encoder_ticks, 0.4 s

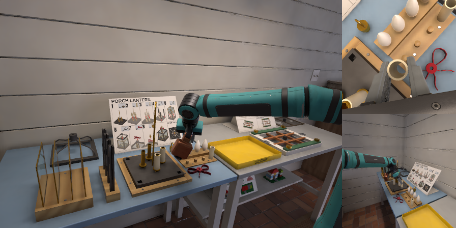R joints -18 -6 110 -31 68 -101, 635 72 153, 31 -40 -86, -78 -62 1, 24. Base. Camera 78 728 555, 69 -65 -31, -67 -74 7
1847,1982,3297,1698,2819,899,24,0,0,2048

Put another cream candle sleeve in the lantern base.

1742,2018,3207,1708,2872,882,20,0,0,2048
